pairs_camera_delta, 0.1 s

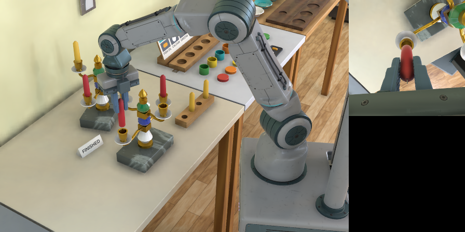R -159 -27 1518, 1 80 61, 86 -31 40, 18. Base. Camera 1153, -1 -80 -60

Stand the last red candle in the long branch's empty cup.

position x=-1 y=+1 z=+2 grip=-5
